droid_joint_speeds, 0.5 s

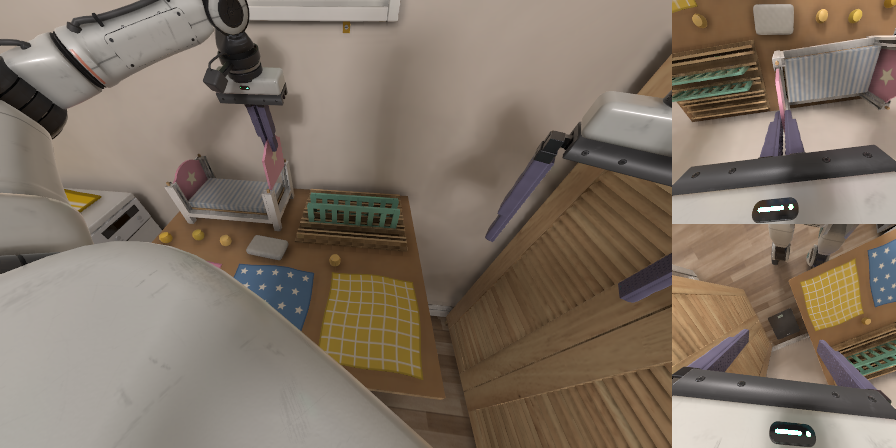R joints 113 21 -87 90 -68 101 -108, 431 -61 253, 0 0 -100, 0 100 0, 128. L joints 141 77 -124 96 91 -95 48, 451 507 218, 22 14 -97, -53 85 0, 5. Torso joints 393. Base. Head 38 45. Camera 134 50 476, 55 43 -71, 62 -79 0

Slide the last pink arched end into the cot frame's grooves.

[0.00, 0.00, 0.00, 0.00, 0.00, 0.00, 0.00, 0.00, -0.04, 0.04, -0.01, 0.04, -0.03, 0.06, 0.01, 1.00, 0.000, 0.000, 0.000, 0.000, 0.00, 0.00]
